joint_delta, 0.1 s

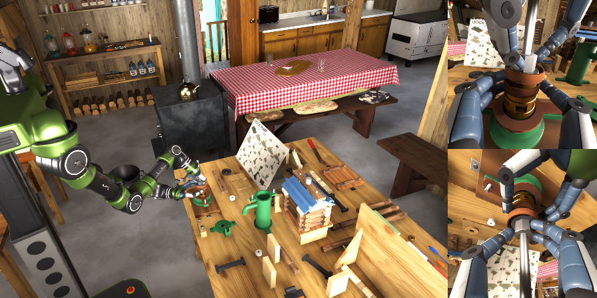R joints -29 24 78 -43 -87 -76, 653 -5 156, 37 13 -92, -34 94 -1, 28, tips 0 -23 144, 12 21 145, -12 23 146. L joints -14 8 55 117 -48 -37, 649 0 109, 96 -27 0, -27 -96 1, 49, tips 0 34 145, 12 -31 146, -12 -33 146. Torso joints 719. Base. Camera 77 -1214 1190, 44 72 -54, 83 -56 -7

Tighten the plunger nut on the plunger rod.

R552457564630678227504t500498500i500503500m500502500 L500500501497501501485t500483496i500509498m500513498 B500500500
